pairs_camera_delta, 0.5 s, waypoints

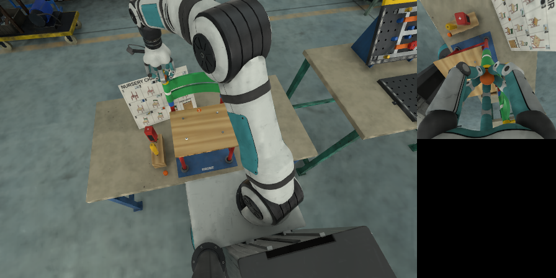R -190 -261 755, 0 46 89, 87 -44 23, 21, tips 0 -18 146, 18 -6 146, 12 16 146, -11 15 147, -17 -5 146. Base. Head -12 62. Camera 1031, 0 -47 -88

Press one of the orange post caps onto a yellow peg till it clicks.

position x=-1 y=+2 z=+3 rotation rx=-0.1 ry=+0.0 rz=+0.0 grip=+2 thumb thumb_x=+0 thumb_y=-1 thumb_z=+0 index index_x=+1 index_y=+0 index_z=+0 middle middle_x=+1 middle_y=+1 middle_z=+0 ring ring_x=+0 ring_y=+1 ring_z=+0 little little_x=-1 little_y=+0 little_z=+0 | base forward=+0 left=+0 turn_left=+0.0 | head pan=+0.1 tilt=+0.0
